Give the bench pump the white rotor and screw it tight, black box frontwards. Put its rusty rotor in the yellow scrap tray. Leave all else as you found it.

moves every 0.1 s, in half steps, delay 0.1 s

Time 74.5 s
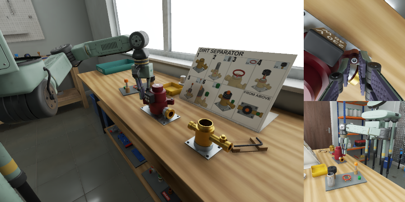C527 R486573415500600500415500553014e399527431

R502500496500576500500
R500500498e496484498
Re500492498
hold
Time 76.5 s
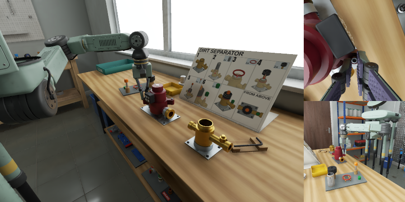C527 R485573415500600500405500468008e395513427

R496502496500374500500e494482494
R496502496500384500506e496496498
R498502498500424500500
R500502498
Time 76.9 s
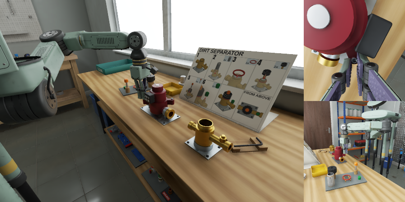C527 R484573414500600500461500408011e394509426

hold
R502500500500508500500
R502500502500550500500
R504500504500596500500
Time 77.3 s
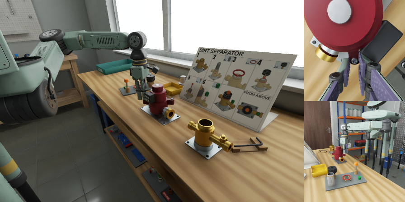C527 R484573414500600500462500408014e394511426

R506500506500620500500
R506500504500624500500
R506500502500624500500
R506500500500628500500
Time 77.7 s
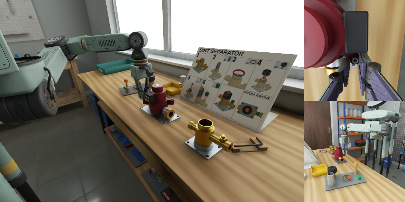C527 R485573415500600499406500466014e396519429

R506500500502628500500
R506500498502624500500
R506500496500626500500
R506500494500618500493
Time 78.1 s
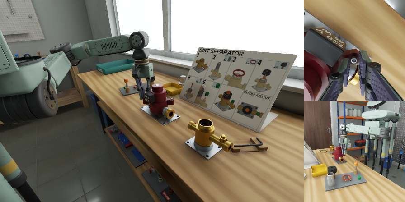C527 R486573415500600500415500553014e398526431

R504500498500576500500
hold
hold
hold
